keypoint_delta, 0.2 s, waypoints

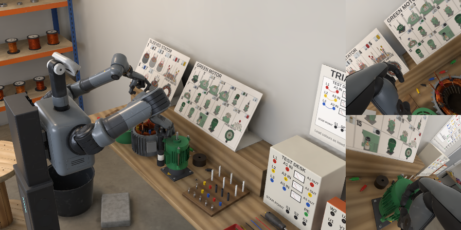R -34 1107 1790, -1 100 0, 96 1 -27, 0, tips 17 35 108, 25 55 110, 6 45 64, -13 42 57. L -175 1003 2076, 0 100 0, -79 0 -62, 28, tips 17 -16 108, 27 -78 109, 6 -44 75, -13 -40 66. Base. Camera 1292, 0 48 88, 100 0 0

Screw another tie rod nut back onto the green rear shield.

R500502501503500503494500488t502509496i499490494m500500500r500500500 L501500500497501497504501503t500500500i500500500m500500500r500500500 B500500500
